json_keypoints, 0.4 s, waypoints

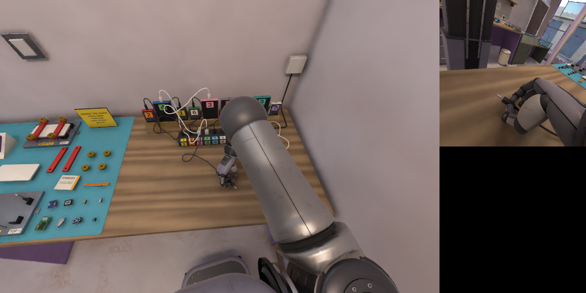R 388 -132 865, -45 -14 -88, -38 92 5, 0, tips 15 30 90, 16 46 91, 5 37 57, -8 34 51. Base. Head -15 53. Camera 123 -20 1485, 58 -15 -80, -26 -97 0
{"arm": {"points": [441.5, -115.5, 971.5, 391.6, -141.2, 865.0, 383.9, -122.7, 866.0], "thumb": [14.8, 29.8, 89.7], "index": [15.7, 45.8, 91.1], "middle": [5.2, 36.6, 56.8], "ring": [-8.2, 33.8, 50.6]}, "base": [0.0, 0.0, 0.000], "head": [-0.259, 0.929]}

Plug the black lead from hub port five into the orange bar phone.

{"arm": {"points": [441.5, -115.2, 980.4, 391.3, -140.8, 873.9, 383.7, -122.4, 875.0], "thumb": [15.9, 40.8, 83.4], "index": [18.0, 35.6, 84.8], "middle": [5.2, 36.6, 53.8], "ring": [-8.2, 34.8, 48.0]}, "base": [0.0, -0.2, -0.001]}
